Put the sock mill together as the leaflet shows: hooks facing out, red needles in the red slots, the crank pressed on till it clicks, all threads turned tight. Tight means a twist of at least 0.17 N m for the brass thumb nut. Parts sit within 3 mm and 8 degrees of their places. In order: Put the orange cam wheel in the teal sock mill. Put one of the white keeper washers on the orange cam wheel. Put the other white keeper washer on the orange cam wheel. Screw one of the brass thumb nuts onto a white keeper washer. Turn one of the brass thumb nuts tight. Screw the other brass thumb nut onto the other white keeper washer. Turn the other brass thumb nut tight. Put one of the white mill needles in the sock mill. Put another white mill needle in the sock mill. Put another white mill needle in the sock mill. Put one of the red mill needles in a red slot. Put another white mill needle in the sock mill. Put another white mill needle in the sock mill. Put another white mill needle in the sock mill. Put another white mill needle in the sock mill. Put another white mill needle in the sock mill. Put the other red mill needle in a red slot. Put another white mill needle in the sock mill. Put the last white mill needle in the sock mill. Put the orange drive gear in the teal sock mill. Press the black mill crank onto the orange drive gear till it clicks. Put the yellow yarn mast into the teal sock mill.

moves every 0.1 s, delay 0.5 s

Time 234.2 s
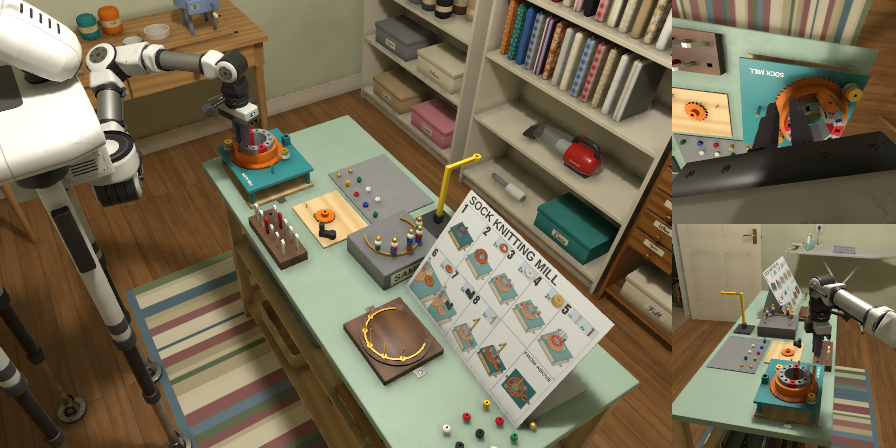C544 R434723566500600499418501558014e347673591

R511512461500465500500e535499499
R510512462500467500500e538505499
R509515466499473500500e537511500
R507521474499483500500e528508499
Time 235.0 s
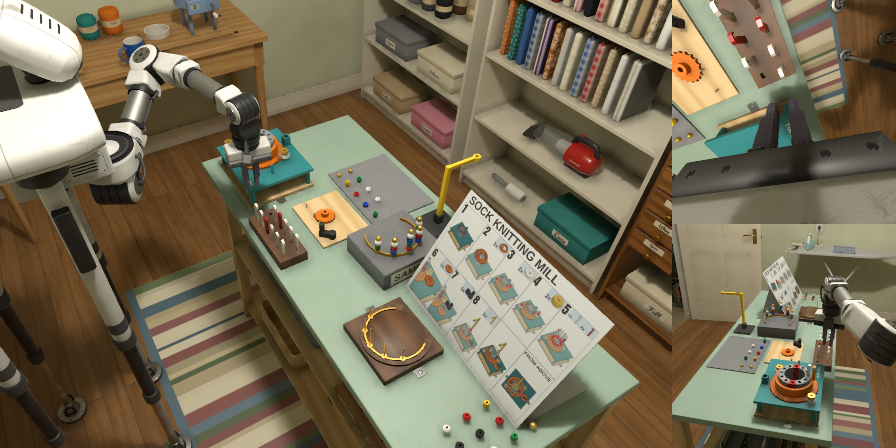C544 R443733533499600500409499460014e375676593

hold
hold
R500505500
R501510499
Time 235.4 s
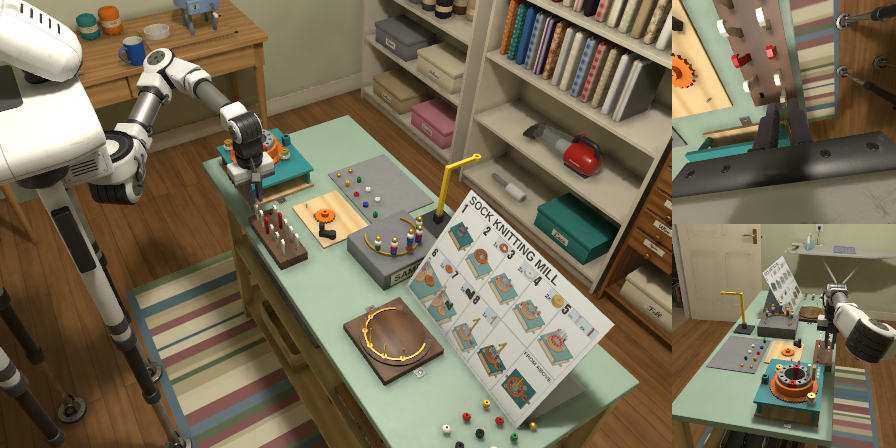C544 R445741527500600499414499449014e383678593

R501514499
R500516500
R499514501
R500509501
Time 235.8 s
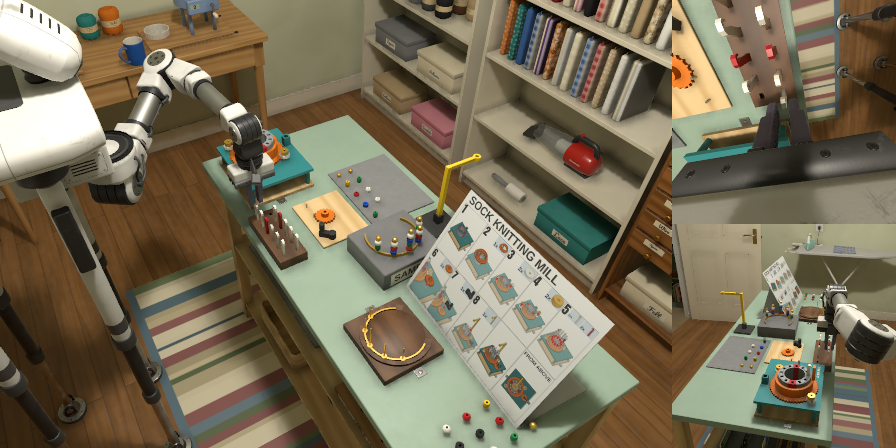C544 R445741527500600499414500449014e383679593

hold
hold
hold
R500500500500500500486
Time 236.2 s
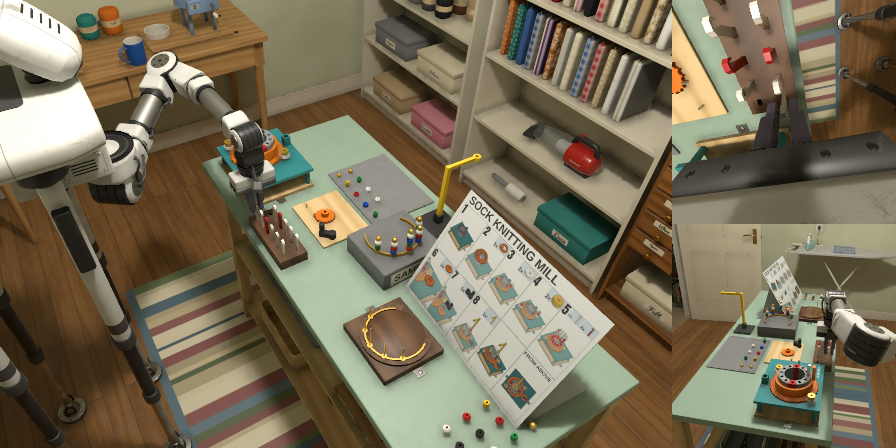C544 R445748527500600499414499449014e384681594

hold
hold
hold
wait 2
R500495500
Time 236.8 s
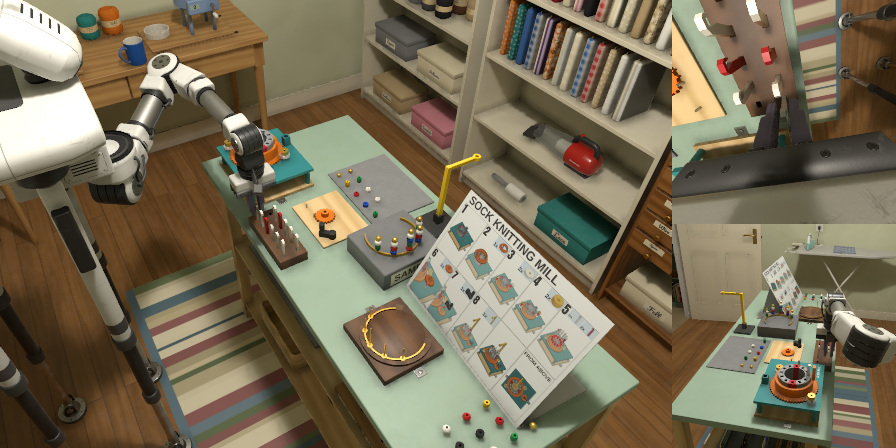C544 R445749527500600499414499449014e385682594

R500485499
R499474504500502500500
R497465511500505500500
R494463520500512500500
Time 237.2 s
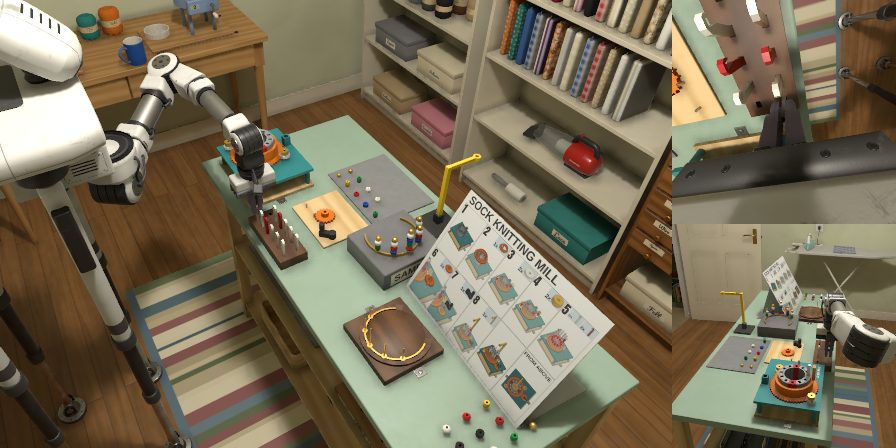C544 R445749527500600499414499449005e385682594

R491467529500522501500
R490472534500530501500
R490475535500533500500
R491476534500535500500e474503502
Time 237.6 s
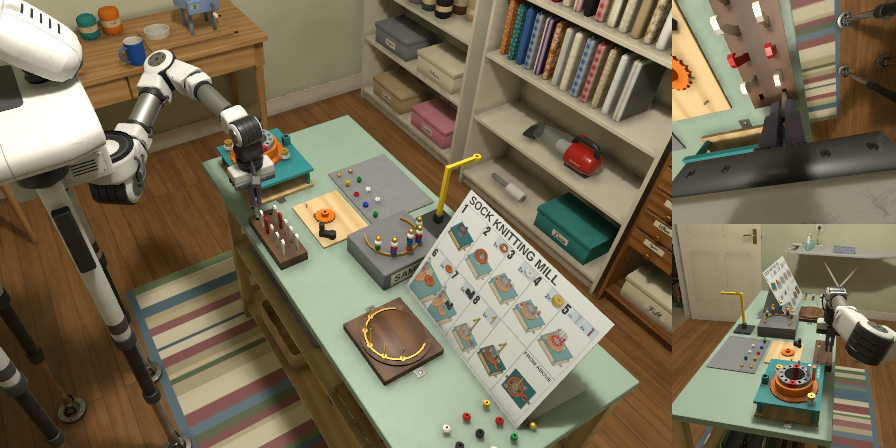C544 R445741528500600499413500451005e383680593

R491476533500536500500e472490497
R490476533501536500500e473488495
R491476533501536500500e475489495
R491476533500536500500e476489494
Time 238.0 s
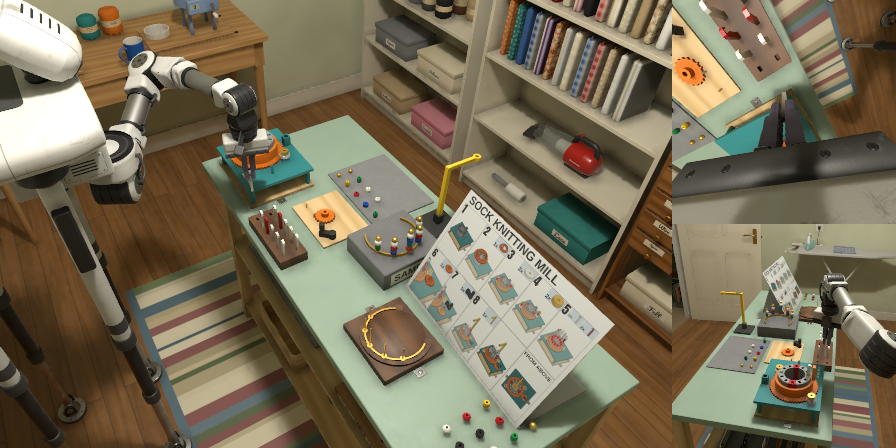C544 R441727541500600499401500484005e372681595

R491477533500536500500e480490494
R490479534501536500500e481492494
R490480536501536500500e482491493
R490484537501536500500e485497496
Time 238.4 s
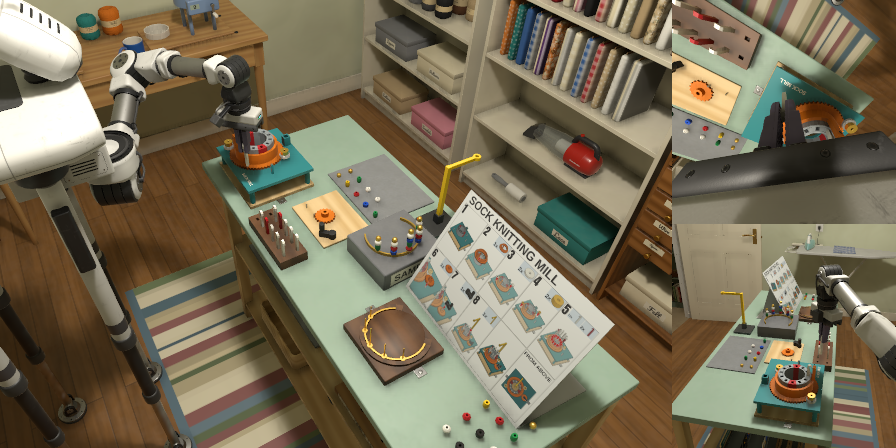C544 R437717555501600499407501536005e360681595

R489489538501536500500e490508501
R490501536500533500500e488507500
R492517531500528500500e488512501
R494528521501520500500e491520504
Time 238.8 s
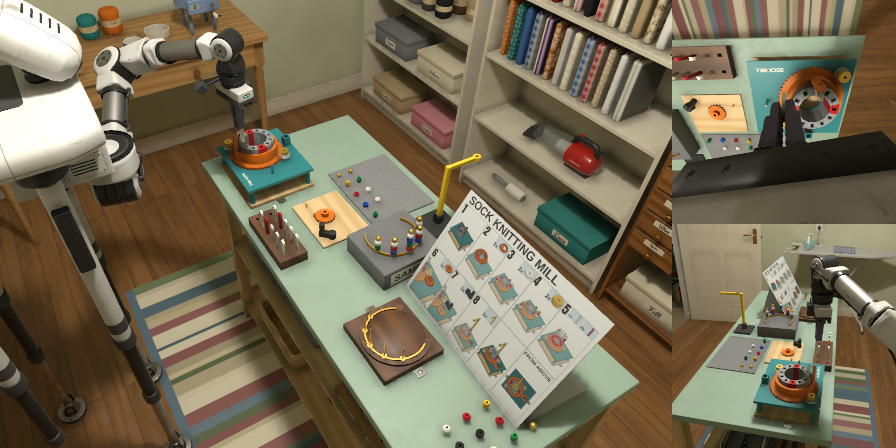C544 R433707570501600499438501578005e351677593

R497533511501512500500e493523505
R499529504500506500500e495516503
R500521500500503500500e497511502
R500512500
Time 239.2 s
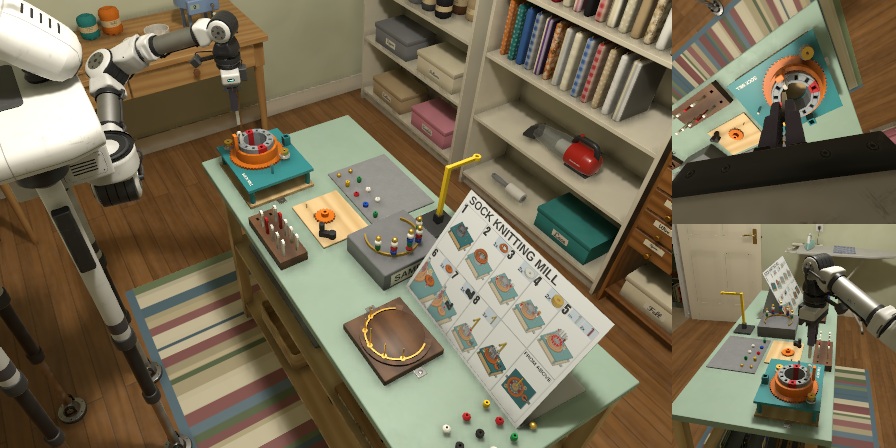C544 R428705585500600498483502599005e345678592

hold
hold
hold
R500501500
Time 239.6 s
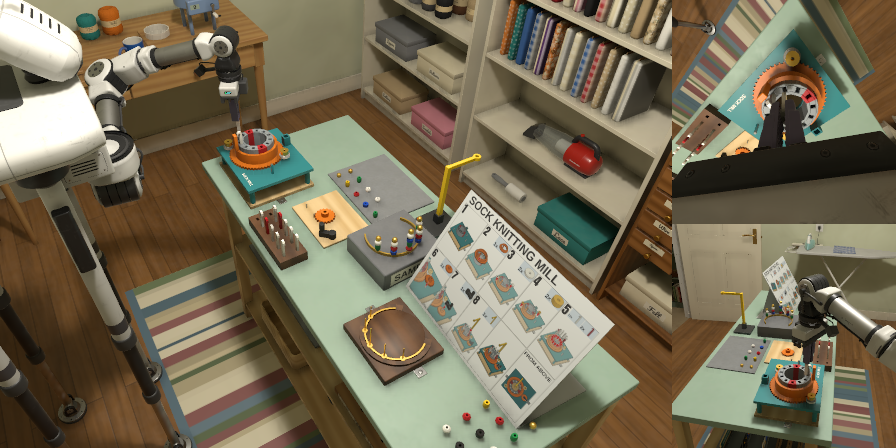C544 R427717590500600499499501600005e342686593

R500502500
R500504500
R500505500
R500508500
R500511500
R500515500
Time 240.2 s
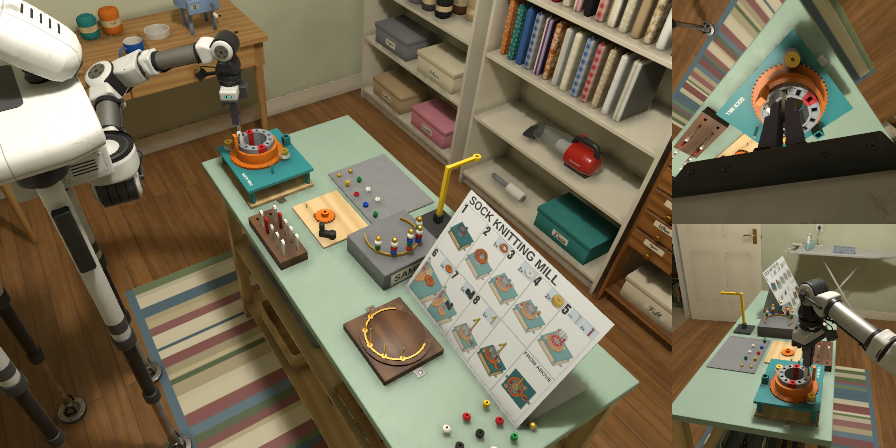C544 R427720590501600499500501600005e341688594

R500517500
R500515500
R500509500
R500504500
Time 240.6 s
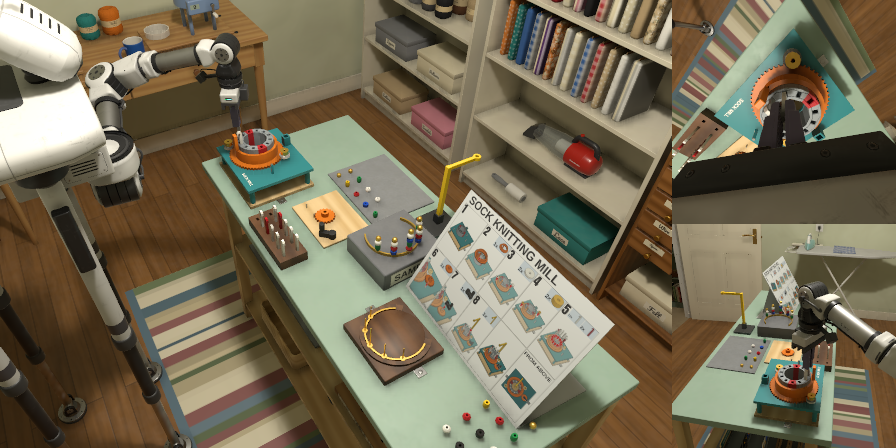C544 R427722590500600499500501600005e341689594

hold
hold
R500501500500500500510
R500501500500500500507
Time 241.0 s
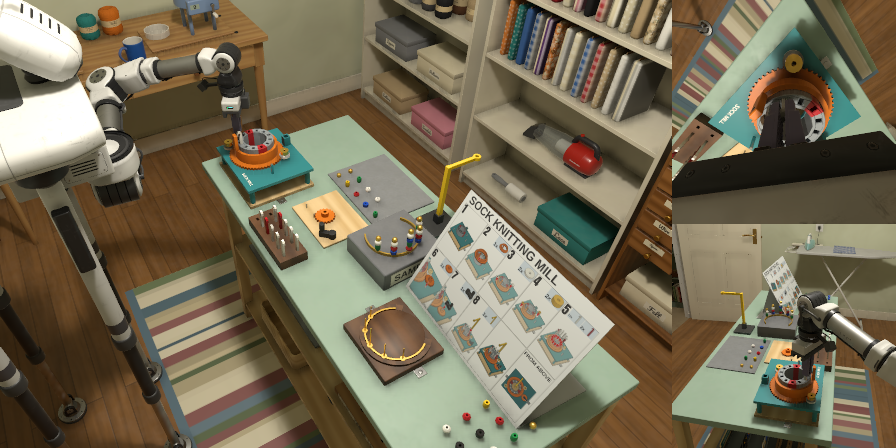C544 R427728590500600499500501600005e340693594

hold
hold
R500494500
R500483500
R503477496501498500500
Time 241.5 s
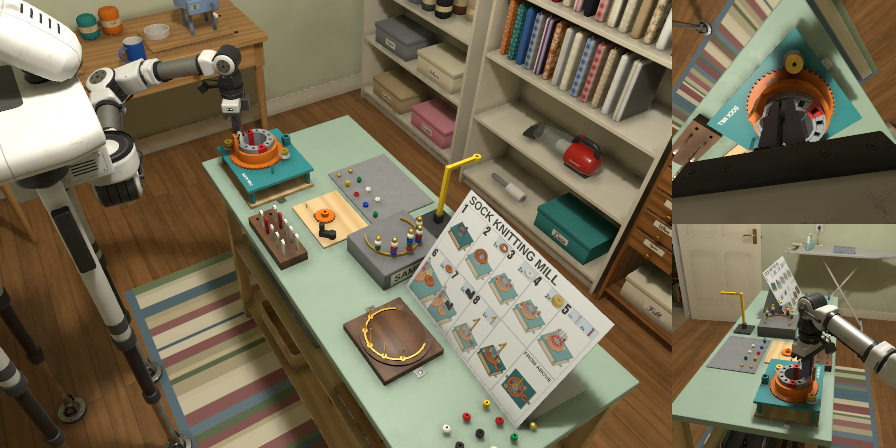C544 R427729590501600499500501600005e340693594

R509477490500496500500
R516484481500489500500
R523494471500479500500
R526502465500470500500e525475498
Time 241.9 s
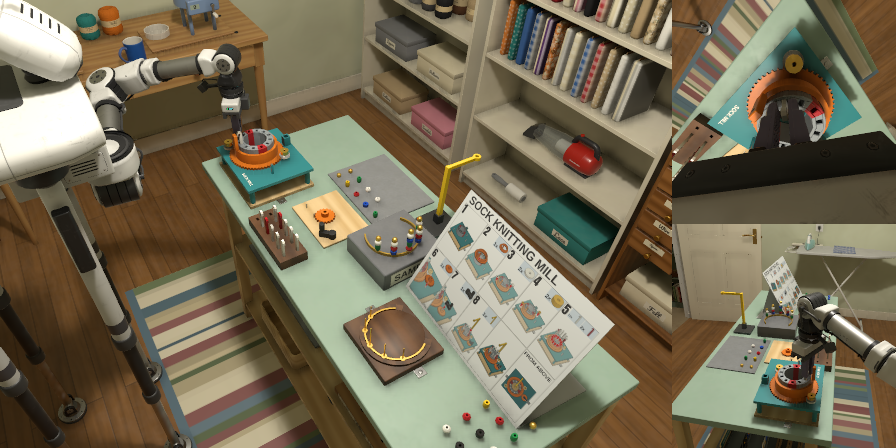C544 R427728590501600499500501600012e340693594

R526505464500464500500e525473496
R523506464500461500500
R521507464500460500500
R520506464500460499500e528492499
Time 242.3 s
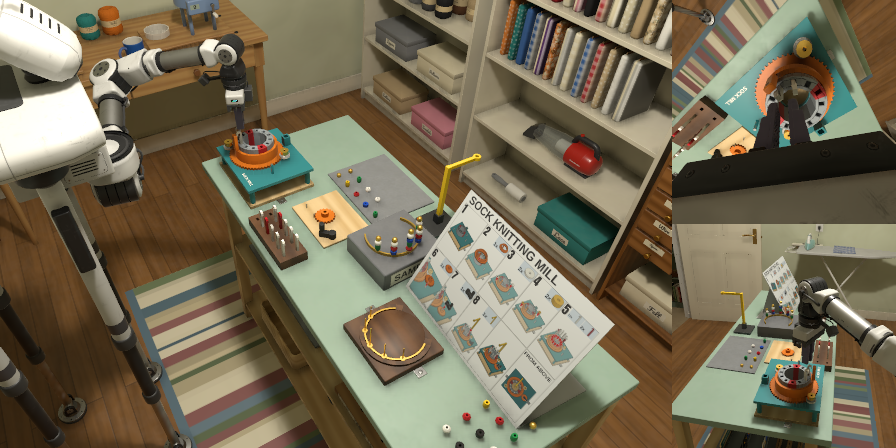C544 R432720584501600500488500599012e345686594

R518506463499460499500e531503502
R517506462499460499500e532503501
R516506461500460500500e533504501
R514507461500460500500e534503498
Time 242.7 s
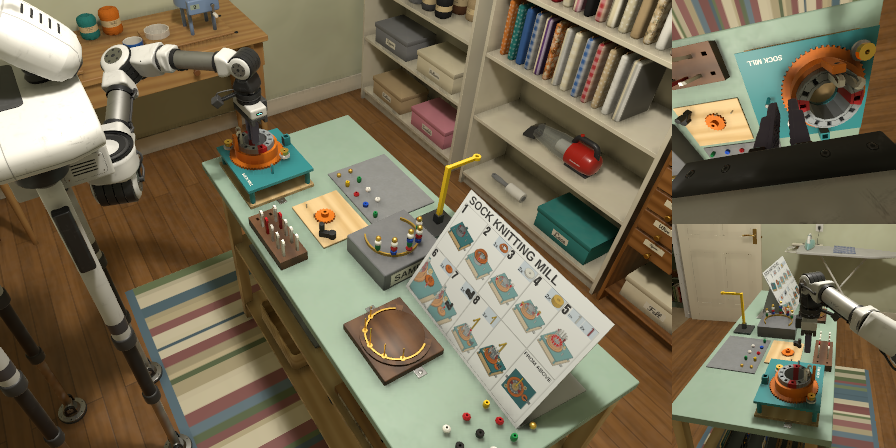C544 R442722568499600500439500579012e356676593

R512509461499460500500e533503497
R511511461499461500500e534505496
R510515460500462499500e533505495
R508521465500469499500e529503493
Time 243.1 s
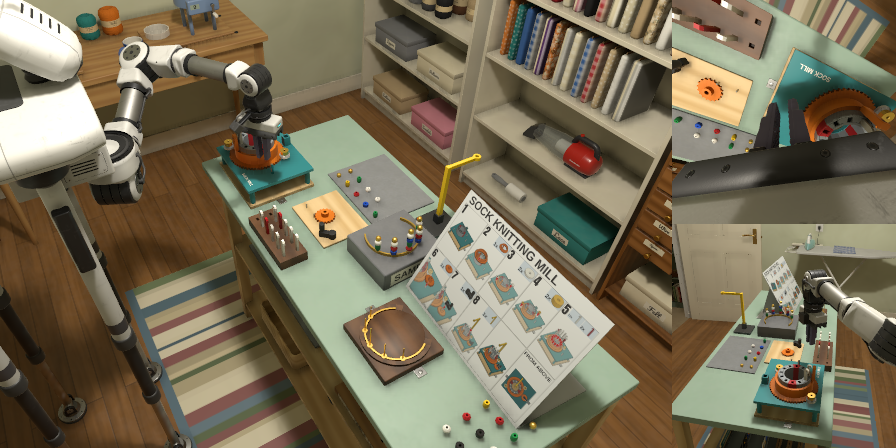C544 R450724552500600500405500531012e369673593

R505526474500480500500e525514498
R502526484500490500500e519523502
R501521493
R500512499
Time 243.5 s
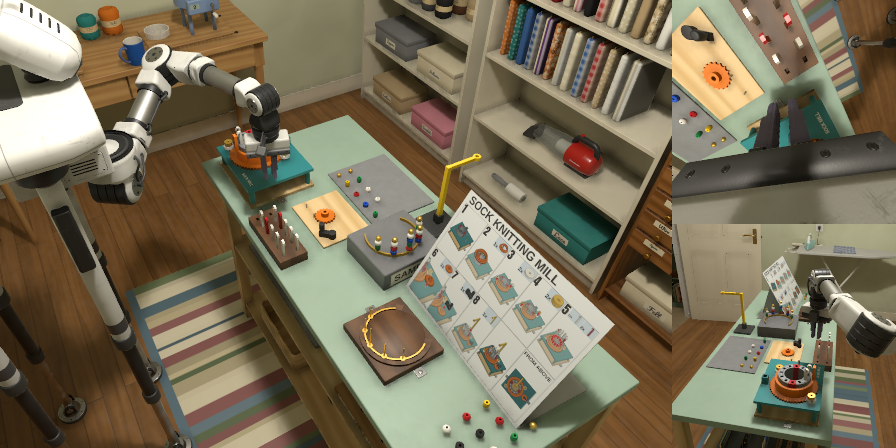C544 R456729535499600499404499474012e384675592

hold
hold
hold
R500504500499499500500
